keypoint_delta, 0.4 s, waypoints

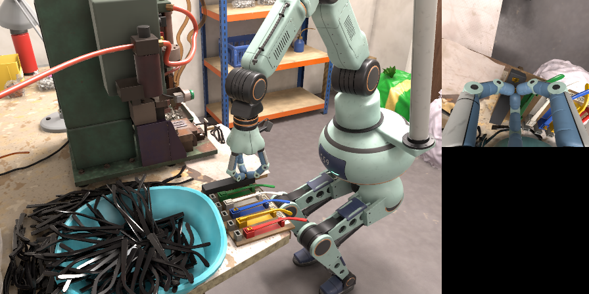R 49 564 839, -1 100 1, 27 1 -96, 5, tips 0 -10 132, 9 5 132, -9 5 132. Base. Camera 593, -1 49 87, 100 3 0

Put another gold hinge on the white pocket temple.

R493490483504500495491500504t500505497i493496495m507496495 B500500500
